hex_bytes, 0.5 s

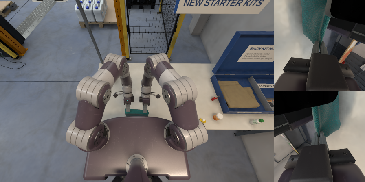R 64 810 259, 0 79 -61, 1 61 79, 8. L -66 812 266, 0 80 -60, -1 -60 -80, 8. Base. Head 0 62. Camera 1754, 0 88 47, 100 0 0

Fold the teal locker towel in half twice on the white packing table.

7F37F37EB7F180A7F5F137F680B7E98198097FDEE4800800800800800
